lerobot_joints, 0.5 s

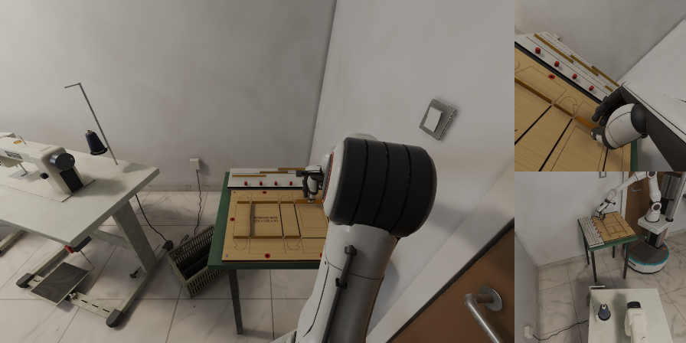R joints 41 13 111 22 28 -48, 552 -342 858, 0 2 -100, 92 -39 -1, 12, tips 22 50 177, 33 83 178, 9 84 178, -14 57 94, -31 55 85. Torso joints 390. Base. Head -23 36. Camera 22 121 1473, 75 -32 -59, -39 -92 0
{"j1.pos": 41.1, "j2.pos": 12.7, "j3.pos": 111.2, "j4.pos": 22.2, "j5.pos": 27.7, "j6.pos": -48.4, "grip.pos": 9, "thumb_x.pos": 21.6, "thumb_y.pos": 49.8, "thumb_z.pos": 176.9, "index_x.pos": 33.4, "index_y.pos": 82.6, "index_z.pos": 177.9, "middle_x.pos": 8.9, "middle_y.pos": 83.6, "middle_z.pos": 177.9, "ring_x.pos": -13.9, "ring_y.pos": 57.1, "ring_z.pos": 94.2, "little_x.pos": -30.6, "little_y.pos": 54.9, "little_z.pos": 84.6, "t1.pos": 390.1, "forward.pos": 0.0, "left.pos": 0.0, "turn_left.pos": 0.0, "pan.pos": -22.9, "tilt.pos": 35.9}

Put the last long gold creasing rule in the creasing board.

{"j1.pos": 41.1, "j2.pos": 13.5, "j3.pos": 111.7, "j4.pos": 24.2, "j5.pos": 26.4, "j6.pos": -49.9, "grip.pos": 9, "thumb_x.pos": 21.7, "thumb_y.pos": 49.6, "thumb_z.pos": 177.0, "index_x.pos": 33.4, "index_y.pos": 82.6, "index_z.pos": 177.9, "middle_x.pos": 8.8, "middle_y.pos": 83.7, "middle_z.pos": 177.9, "ring_x.pos": -13.9, "ring_y.pos": 57.2, "ring_z.pos": 94.4, "little_x.pos": -30.3, "little_y.pos": 54.9, "little_z.pos": 84.6, "t1.pos": 390.1, "forward.pos": -0.1, "left.pos": 0.0, "turn_left.pos": 0.0, "pan.pos": -22.9, "tilt.pos": 35.9}
